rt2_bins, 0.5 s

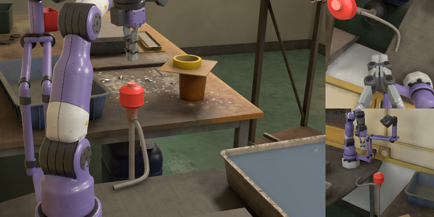R 199 286 296, 8 12 -99, 42 -90 -7, 0. Camera -96 -779 606, 31 88 -37, 95 -32 2

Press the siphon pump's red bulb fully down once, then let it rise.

0 146 185 98 137 102 191 255
